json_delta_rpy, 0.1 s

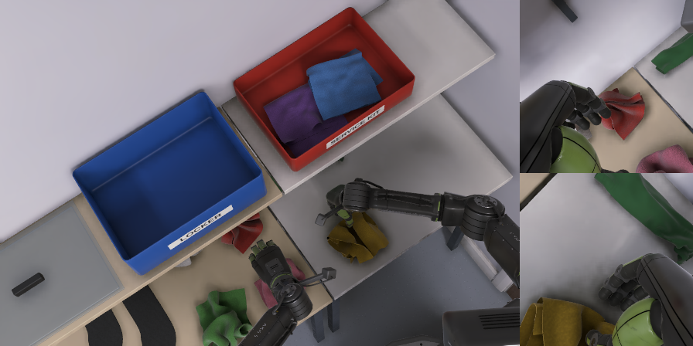R 545 -61 30, -33 0 -94, 94 -3 -33, 37, tips 15 21 124, 21 72 125, 4 73 125, -13 73 122, -28 75 109. L 509 174 172, 21 -2 -98, -97 10 -21, 63, tips 15 -8 124, 21 -85 125, 4 -85 125, -13 -86 121, -28 -88 109. Base. Camera 50 321 1932, 36 -13 -92, -55 -83 -10

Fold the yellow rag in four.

{"right": {"position": {"x": 2.2, "y": -0.2, "z": 4.9}, "rotation": {"roll": -0.1, "pitch": -0.4, "yaw": 0.0}}}
